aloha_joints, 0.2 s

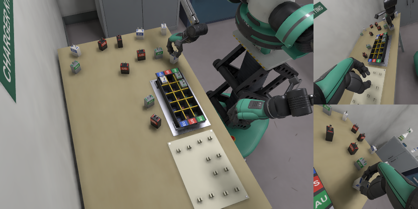R joints 113 33 -120 126 75 -101 163, 383 -156 856, 1 -2 -100, 34 -94 2, 22, tips 15 29 124, 24 65 126, 6 66 125, -10 40 64, -21 40 57. L joints 59 107 -48 115 130 -60 -48, 402 372 1004, 3 -4 -100, -62 78 -5, 13, tips 15 -33 124, 24 -61 126, 6 -61 125, -10 -41 66, -22 -39 60. Torso joints 221. Base. Camera 857 701 1751, -24 -54 -80, -92 40 0
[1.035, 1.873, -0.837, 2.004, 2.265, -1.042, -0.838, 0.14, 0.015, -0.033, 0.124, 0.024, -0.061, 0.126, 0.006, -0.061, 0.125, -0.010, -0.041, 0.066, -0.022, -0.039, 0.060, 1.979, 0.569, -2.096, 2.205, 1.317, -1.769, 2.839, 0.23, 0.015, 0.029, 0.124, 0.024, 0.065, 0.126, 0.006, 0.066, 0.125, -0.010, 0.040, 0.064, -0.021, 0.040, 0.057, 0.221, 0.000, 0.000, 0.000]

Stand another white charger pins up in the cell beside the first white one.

[1.035, 1.873, -0.838, 2.004, 2.265, -1.042, -0.838, 0.14, 0.015, -0.033, 0.124, 0.024, -0.061, 0.126, 0.006, -0.061, 0.125, -0.010, -0.041, 0.065, -0.021, -0.039, 0.060, 1.981, 0.567, -2.091, 2.203, 1.321, -1.772, 2.837, 0.07, 0.016, 0.040, 0.121, 0.023, 0.060, 0.124, 0.006, 0.060, 0.123, -0.010, 0.040, 0.061, -0.021, 0.040, 0.055, 0.221, 0.000, 0.000, 0.000]
